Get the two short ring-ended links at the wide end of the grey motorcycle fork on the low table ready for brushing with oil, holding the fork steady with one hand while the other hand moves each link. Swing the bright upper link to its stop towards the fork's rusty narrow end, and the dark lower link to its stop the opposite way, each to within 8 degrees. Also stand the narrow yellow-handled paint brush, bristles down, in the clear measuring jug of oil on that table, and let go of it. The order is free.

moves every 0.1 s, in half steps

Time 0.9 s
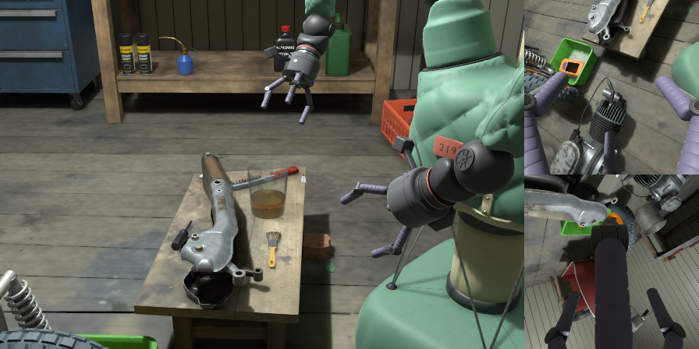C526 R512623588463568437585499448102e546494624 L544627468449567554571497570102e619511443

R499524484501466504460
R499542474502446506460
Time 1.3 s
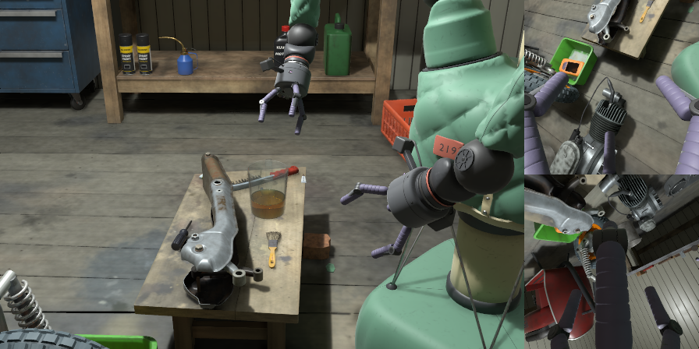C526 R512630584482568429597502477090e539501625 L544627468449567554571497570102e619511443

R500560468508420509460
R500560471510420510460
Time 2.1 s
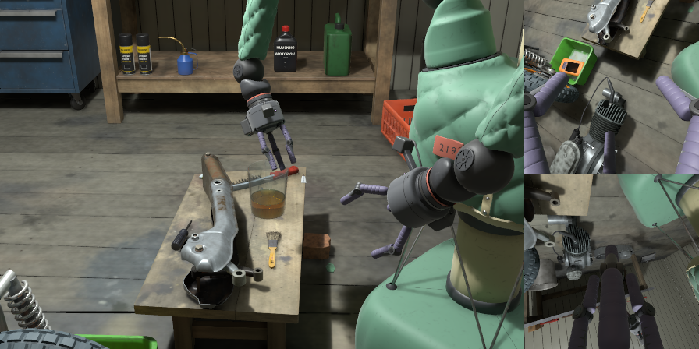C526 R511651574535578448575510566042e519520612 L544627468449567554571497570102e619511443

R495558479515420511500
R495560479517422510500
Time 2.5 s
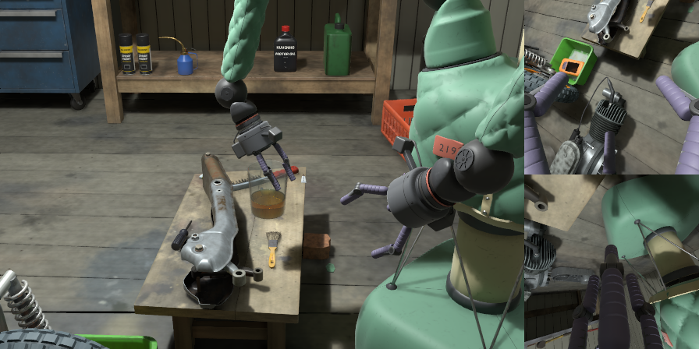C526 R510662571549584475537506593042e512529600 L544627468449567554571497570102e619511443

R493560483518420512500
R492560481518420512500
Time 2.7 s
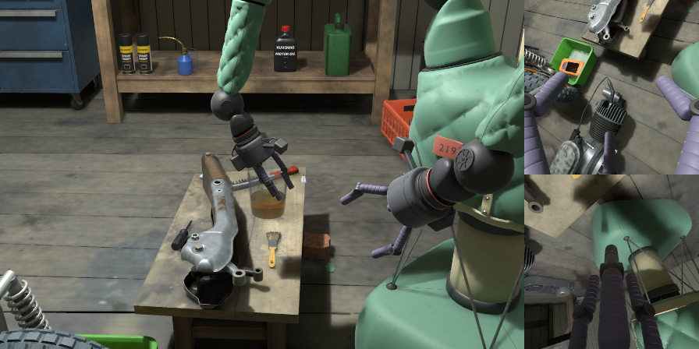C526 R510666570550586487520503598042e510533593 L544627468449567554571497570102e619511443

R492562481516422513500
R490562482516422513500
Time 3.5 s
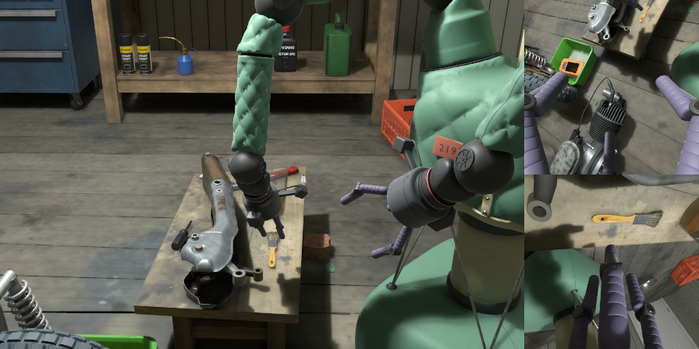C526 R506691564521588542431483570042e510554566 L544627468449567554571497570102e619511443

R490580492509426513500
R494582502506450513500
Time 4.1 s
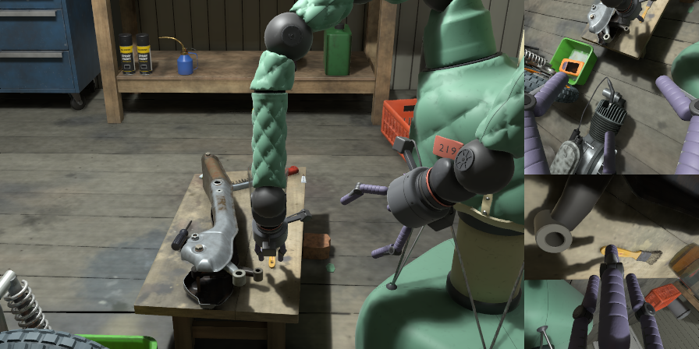C526 R504707565502587549416475548042e514571561 L544627468449567554571497570102e619511443

hold
hold
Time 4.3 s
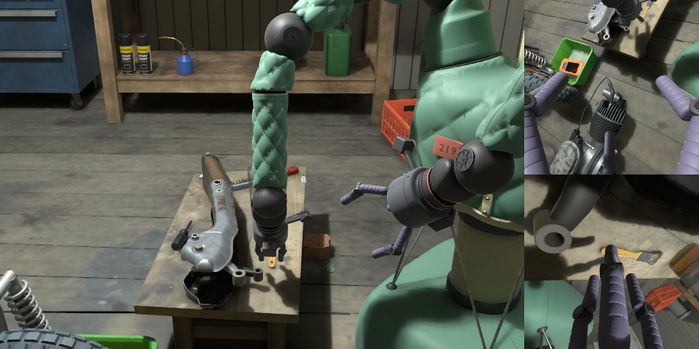C526 R504707565502587549416475548042e514571561 L544627468449567554571497570102e619511443

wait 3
R500492500
hold
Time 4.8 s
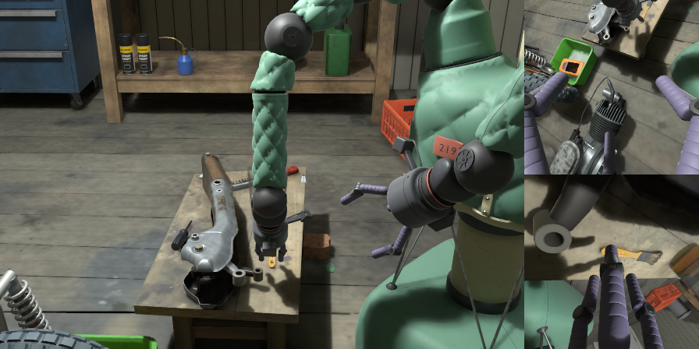C526 R504707565502587549416475548042e514571561 L544627468449567554571497570102e619511443

hold
R503496501
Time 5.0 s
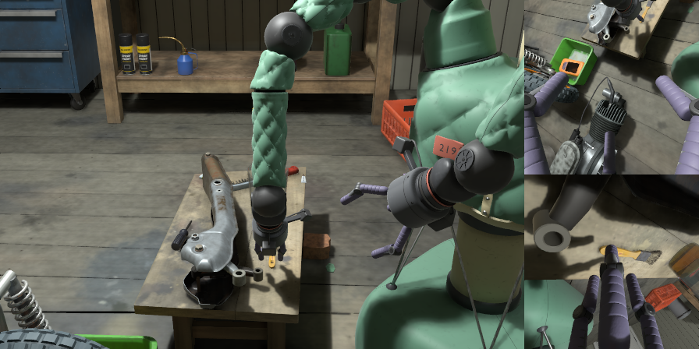C526 R504707565502587549416475548042e514571561 L544627468449567554571497570102e619511443

hold
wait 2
R503514515
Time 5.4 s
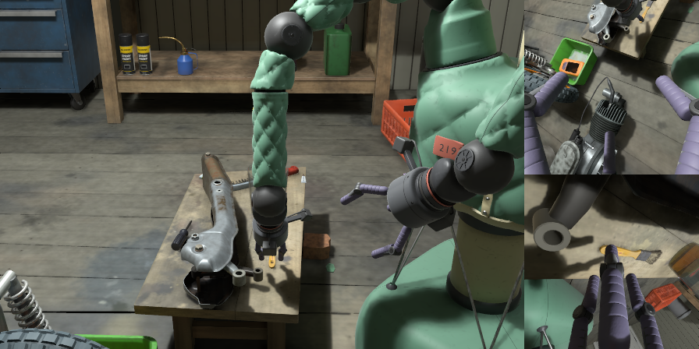C526 R504707565502587549416475548042e514571561 L544627468449567554571497570102e619511443

R506530530
R508546540
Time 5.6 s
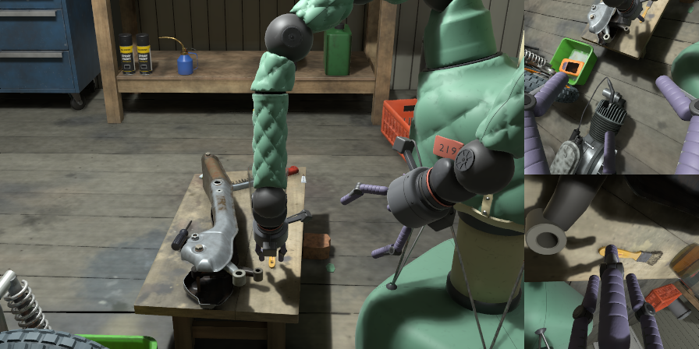C526 R505709567502587549416475548042e515573562 L544627468449567554571497570102e619511443

R507548542
R503542529
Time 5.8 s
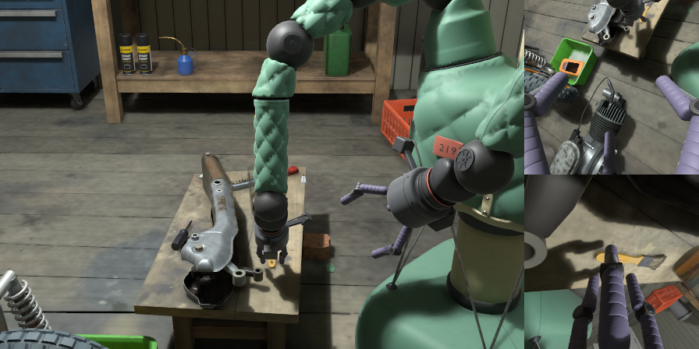C526 R505714570502587549416476548042e515577565 L544627468449567554571497570102e619511443

R502532518500500500466
R502518506
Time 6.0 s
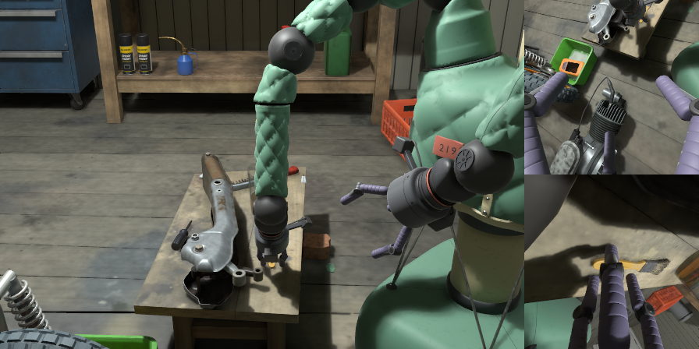C526 R505717572502587549416476548042e516580566 L544627468449567554571497570102e619511443

hold
hold
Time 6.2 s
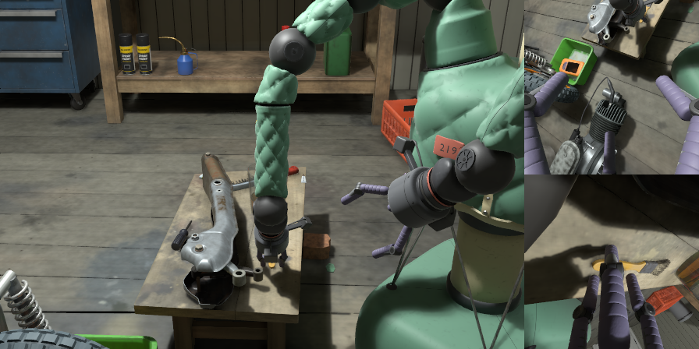C526 R505717572503587549416476548042e516580566 L545627468449567554571497570102e619511443

hold
hold
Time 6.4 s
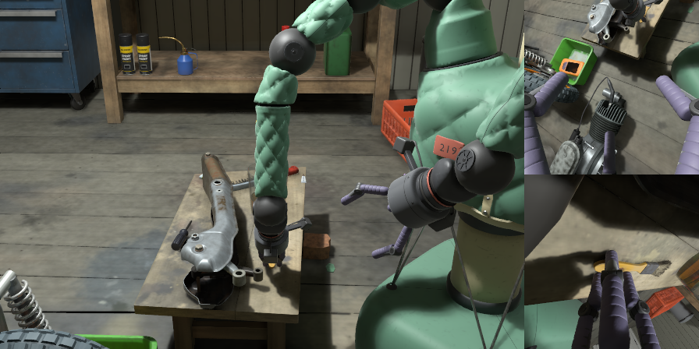C526 R505717572502588548416476548021e516580566 L545627468449567554571497570102e619511443

hold
hold
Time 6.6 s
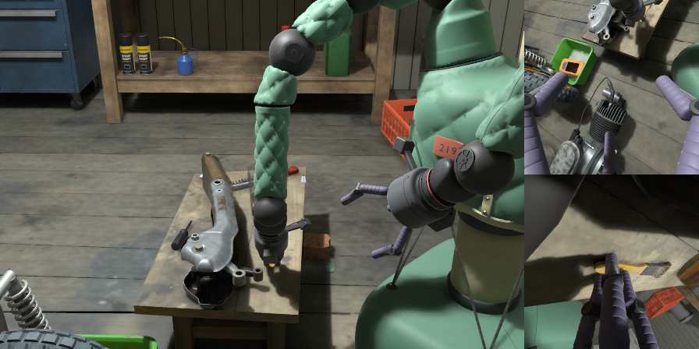C526 R505717572502588548416476548020e516581566 L545627468449567554571497570102e619511443

R506500505
R508484504501498497500
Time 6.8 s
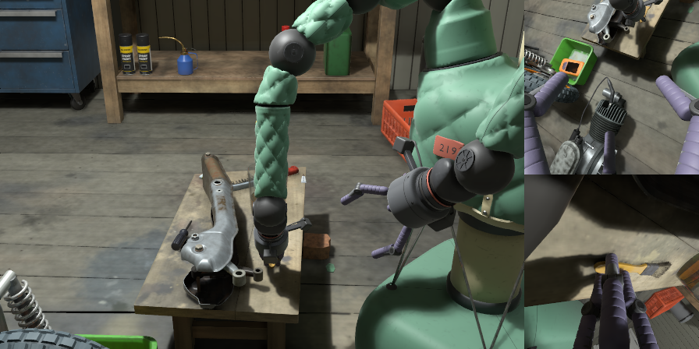C526 R505717572503588548416476548020e516581566 L544627468449567554571497570102e619511443

R509460506499496496500
R509422506495500493500
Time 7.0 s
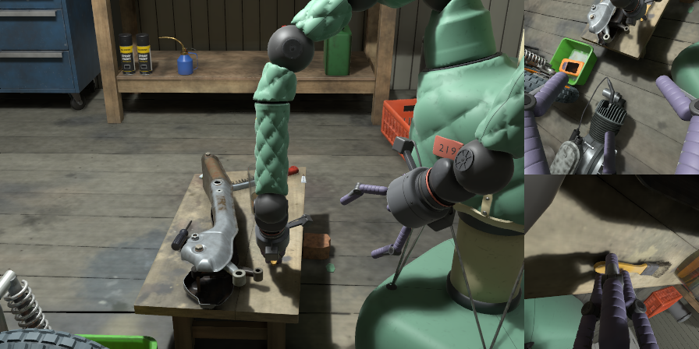C526 R506714573503588548415477547020e516579567 L544627468450567554572497570102e619511443

R510394510490506492500
R512388514478526493500
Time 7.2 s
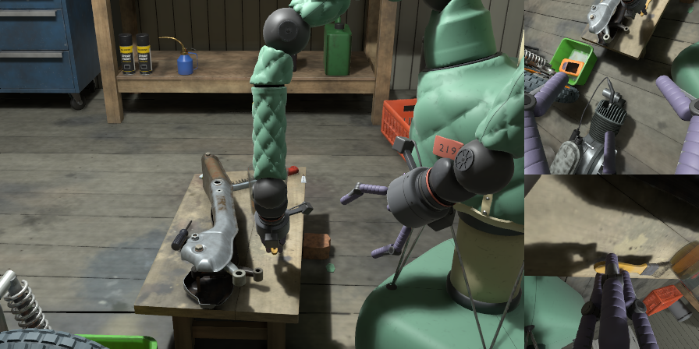C526 R507705573506589545416480550020e514570569 L544627468450567554572497570102e619511443

R512394518466544497500 L500496500
R512402521460558501500
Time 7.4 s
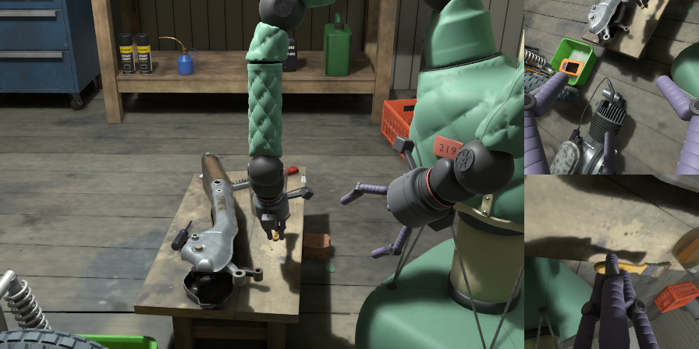C526 R508697575512593534423487562020e511559574 L544627468449567554572497570102e619511443

R510408525457564505500
R508412529460568508500
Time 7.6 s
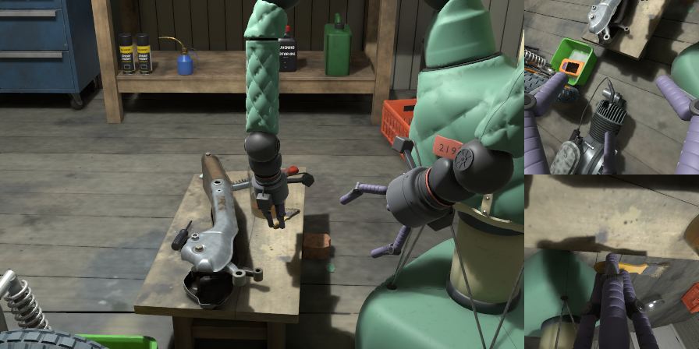C526 R508690577515597520436494577020e511549583 L544627468450567554572497570102e619511443

R505414533462568512500 L503498501
R502416538466570514500
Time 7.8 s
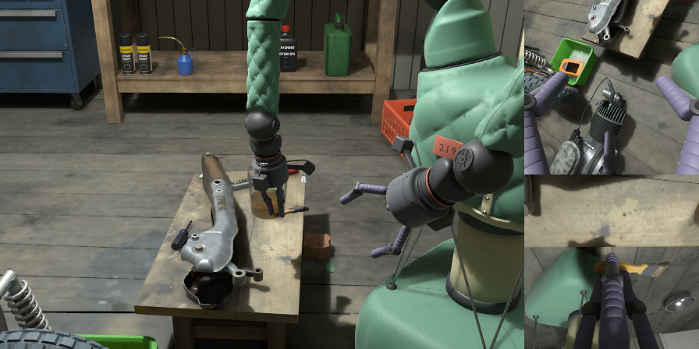C526 R509685579515598510448499586020e512540591 L544627468450567554572497570102e619511443

R501418543468570517500
R498420547470570520500
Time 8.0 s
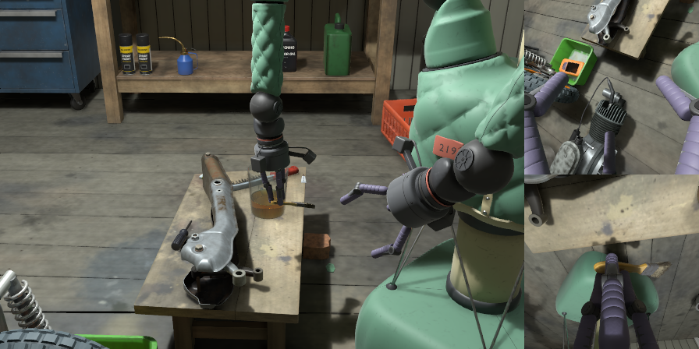C526 R509676583510599495471508596020e515532599 L544627468450567554572497570102e619511443

R499424552474570523500
R497426556478570525500
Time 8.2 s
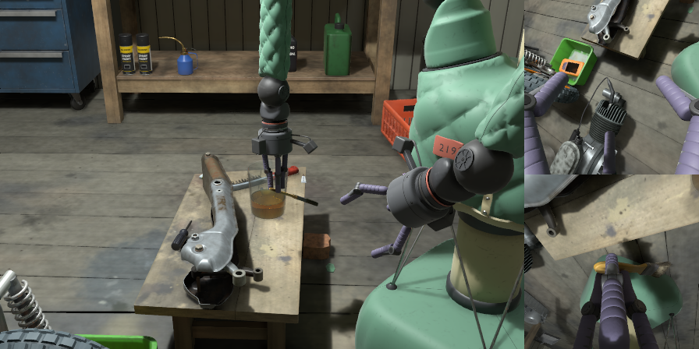C526 R508670588501599486491514599020e519525606 L544627468450567554572497570102e619511443

R498428560482570527500
R495430567486570529500
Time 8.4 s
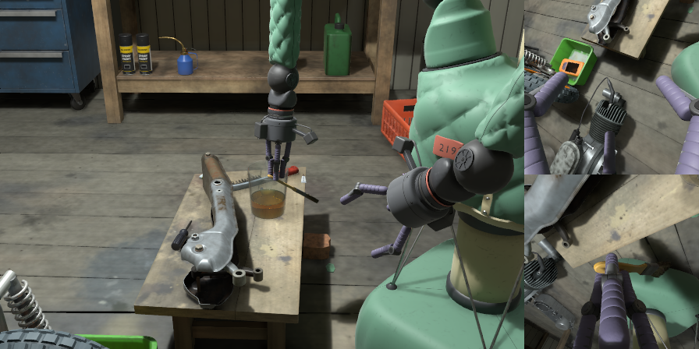C526 R508664593490598482510519598020e525520612 L544627468450567554572497570102e619511443

R494434572490570531500
R490436577494570533500
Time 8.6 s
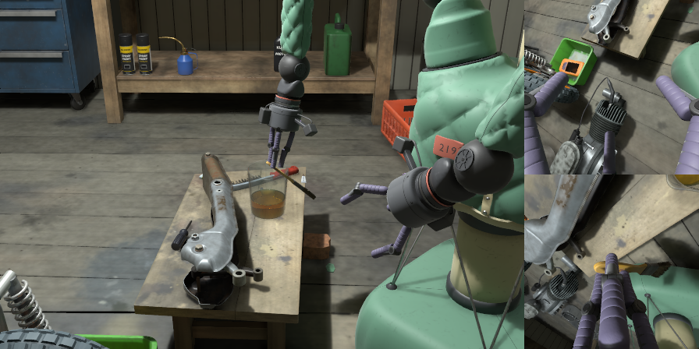C526 R507660597480596482524522595020e532515615 L544627468450567554572497570102e619511443

R489438583499570534500
R489440590503568537500
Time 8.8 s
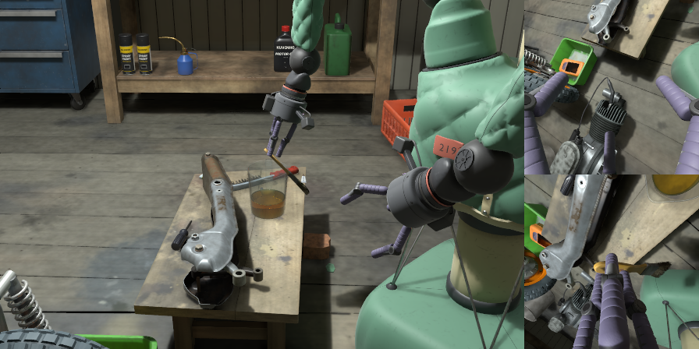C526 R506654606465593488544528585020e539512616 L544627468450567554572497570102e619511443

R489444597509566538500
R485448605514564539500e555492491
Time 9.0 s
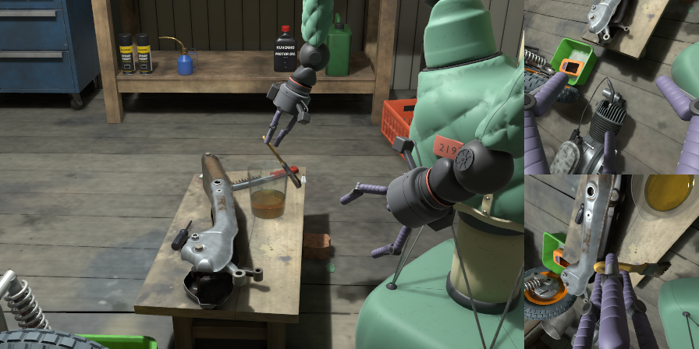C526 R505649614453588498556531576020e544509616 L544627468450567554572497570102e619511443

R482454612520564540500e542502491
R479462618527562540500
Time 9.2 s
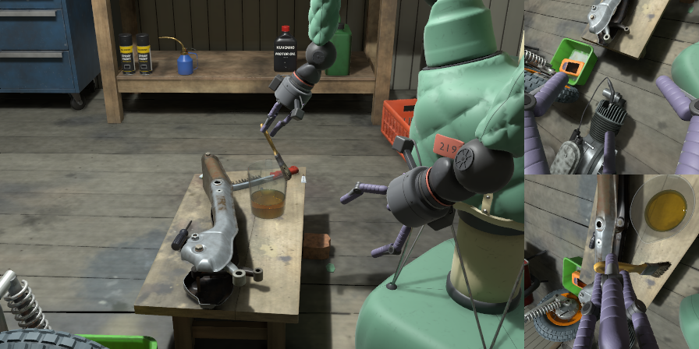C526 R503646624444582513566534567020e549509616 L544627468449567554571497570102e618510443

R479474621530558537500
R477486611528546530500
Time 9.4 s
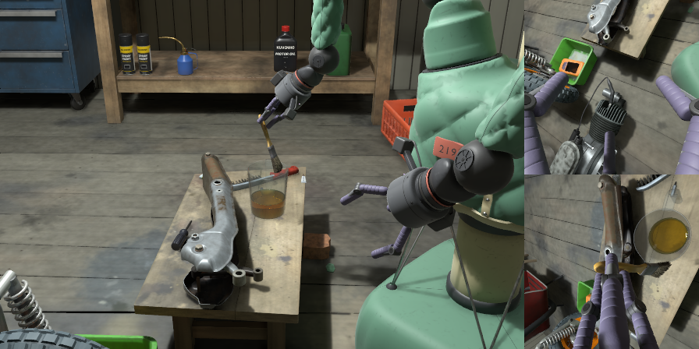C526 R501644634439574529573536558020e550511615 L544627468449567554571497570102e619511443

R476498592522530521500
R484504557513516513500
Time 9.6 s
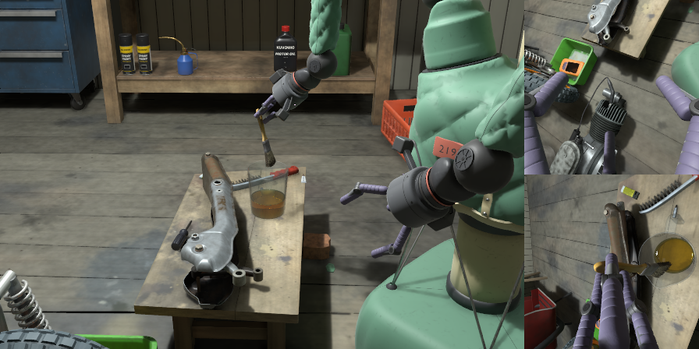C526 R500644640438570537575537555020e549515616 L544627468449567554571497570102e619511443

hold
R497498507503502501500
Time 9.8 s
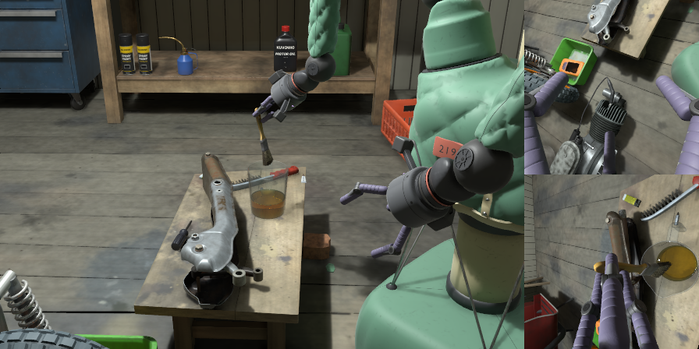C526 R498645644438567541576537554020e548517617 L544627468449567554571497570102e619511443

hold
hold
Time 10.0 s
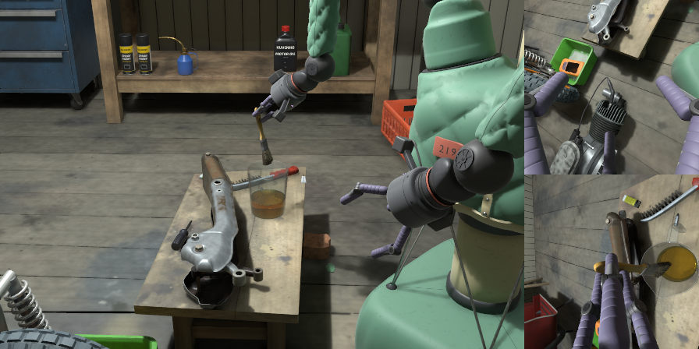C526 R498644644438567541576537554020e548517617 L544627468449567554571497570102e619511443

hold
R502526499
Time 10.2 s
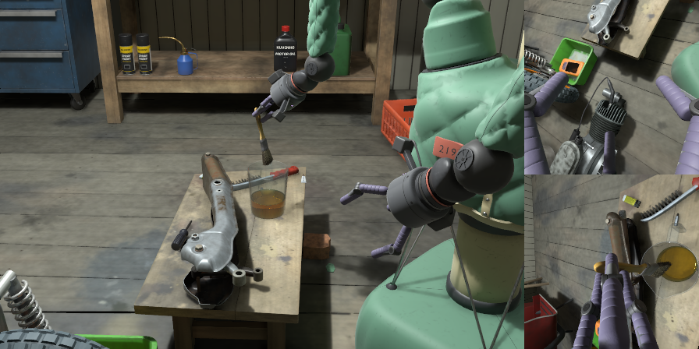C526 R498645643438567541576537554020e548517617 L544627468449567554571497570102e619511443

R502558499
R503596498
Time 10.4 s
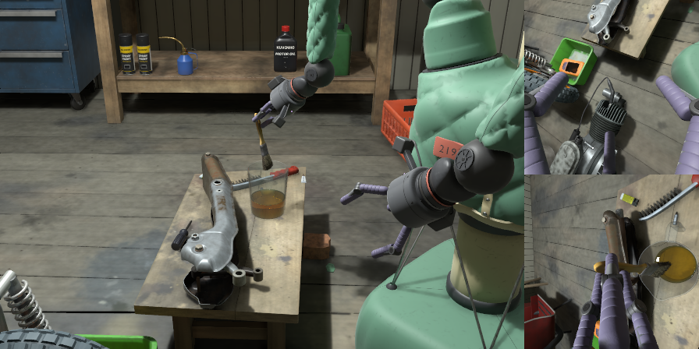C526 R498650643438567541576537554020e547521618 L544627468449567554571497570102e619511443

R503616498
R503626498
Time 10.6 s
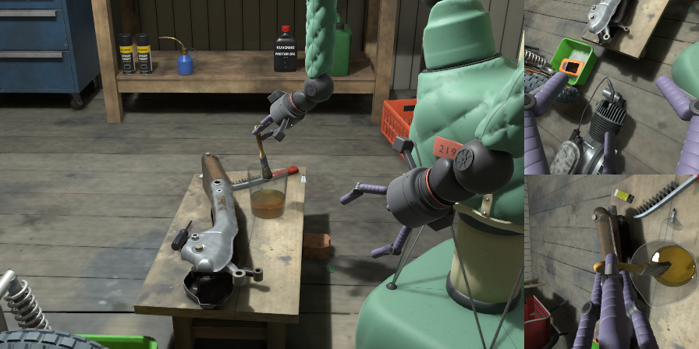C526 R498661643438567541576537554020e545530619 L544627468449567554571497570102e619511443

R503624498
R503608498
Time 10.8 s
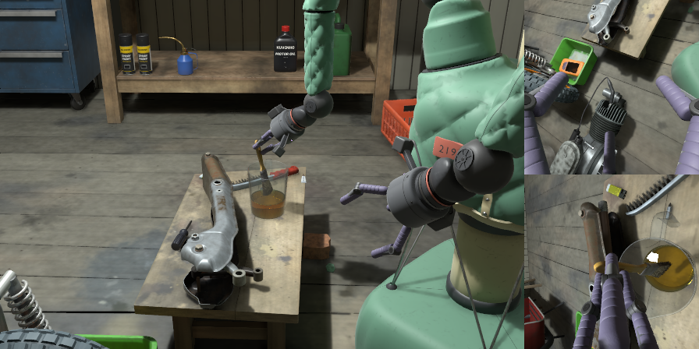C526 R498672643438567541576537554020e543541620 L544627468449567554571497570102e619511443

R503590498
R502566499
